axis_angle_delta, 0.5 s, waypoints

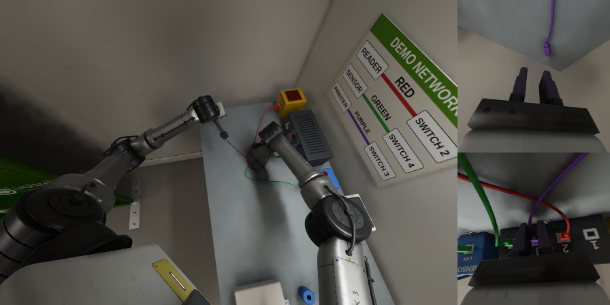R 614 66 41, 40 -33 -86, 64 77 0, 15. L 526 378 111, 49 26 -83, -77 58 -27, 25. Base. Head 40 65. Camera 207 39 708, 32 27 -91, 64 -77 0

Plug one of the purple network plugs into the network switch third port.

right position: 1.2 -1.1 0.1; rotation: 0.81 -0.55 0.20 0.1; gripper: 0.0
left position: 0.0 0.0 0.0
base: 0.0 0.0 0.0
head: -0.1 0.0
